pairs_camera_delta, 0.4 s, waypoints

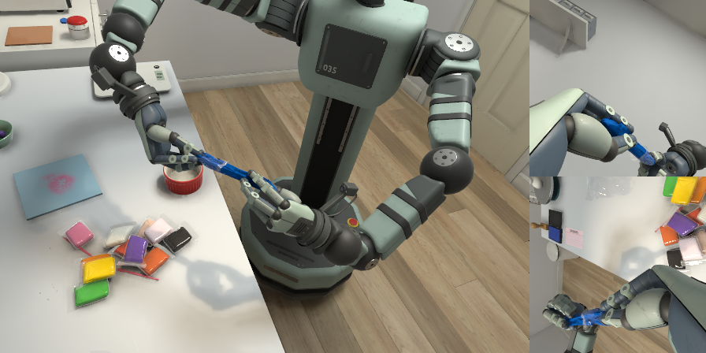R -112 -29 559, 92 34 -20, -25 89 38, 0, tips 10 30 106, 20 39 104, 5 44 108, -8 35 50. L -18 3 533, -74 -65 14, 27 -11 96, 0, tips 13 -29 104, 18 -40 105, 1 -42 106, -9 -36 47. Camera 623, 11 -70 -70

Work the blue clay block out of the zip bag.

R: position x=+4 y=+2 z=-1 rotation rx=+0.0 ry=+0.1 rz=+0.2 thumb thumb_x=+4 thumb_y=+13 thumb_z=-3 index index_x=-1 index_y=-3 index_z=-1 middle middle_x=-1 middle_y=-8 middle_z=-4 ring ring_x=+0 ring_y=+1 ring_z=-2 | L: position x=+2 y=+2 z=-1 rotation rx=+0.0 ry=-0.2 rz=+0.0 grip=+1 thumb thumb_x=+2 thumb_y=-19 thumb_z=-7 index index_x=-1 index_y=+9 index_z=-4 middle middle_x=+3 middle_y=+9 middle_z=-6 ring ring_x=+0 ring_y=+0 ring_z=+0
